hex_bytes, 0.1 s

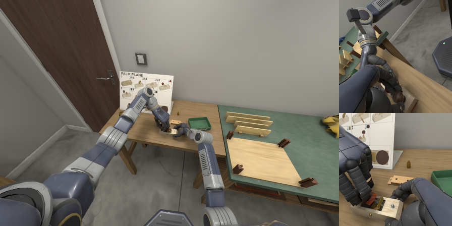R 35 602 452, -66 74 13, 18 -1 98, 32, tips 15 23 124, 25 70 125, 6 70 125, -10 43 56, -22 42 51. L -49 564 465, 0 100 0, -85 0 53, 19, tips 15 -29 124, 24 -64 125, 6 -64 125, -10 -42 56, -22 -42 51. Base. Head 6 43. Camera 625, 0 68 73, 100 0 0

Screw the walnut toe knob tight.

800800800800800800D3080080080080080080080080080080080080080080080080080080080280172BCB77FE8188028007ED8008007EB800800800800800800800800800800800800
